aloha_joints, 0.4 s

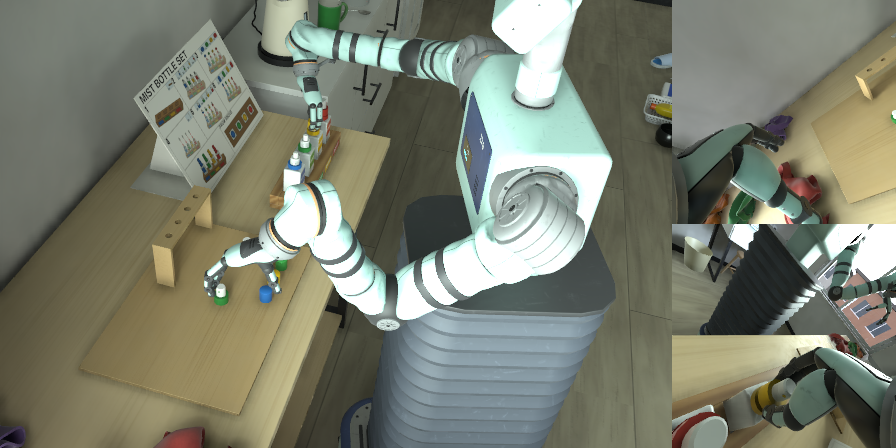R joints 14 62 -2 66 143 -132 -65, 341 -515 935, 0 0 -100, -20 98 0, 24, tips 13 18 104, 20 56 105, 5 54 105. L joints 38 -10 16 125 61 -165 62, 454 214 1104, 0 0 -100, -100 0 0, 81, tips 13 10 103, 18 -89 104, 3 -89 105. Torso joints 345. Base. Camera 390 990 1926, -7 -75 -66, -100 2 7
[0.669, -0.175, 0.285, 2.181, 1.059, -2.880, 1.074, 1.00, 0.013, 0.010, 0.103, 0.018, -0.089, 0.104, 0.003, -0.089, 0.105, 0.253, 1.086, -0.032, 1.147, 2.502, -2.310, -1.134, 0.29, 0.013, 0.018, 0.104, 0.020, 0.056, 0.105, 0.005, 0.054, 0.105, 0.345, 0.000, 0.000, 0.000]

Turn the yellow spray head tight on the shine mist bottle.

[0.670, -0.179, 0.287, 2.185, 1.059, -2.885, 1.074, 1.00, 0.013, 0.010, 0.103, 0.018, -0.089, 0.104, 0.003, -0.089, 0.105, 0.090, 1.068, 0.121, 1.272, 2.354, -2.007, -0.985, 0.09, 0.015, 0.037, 0.099, 0.018, 0.045, 0.102, 0.005, 0.047, 0.102, 0.345, 0.000, 0.000, 0.000]
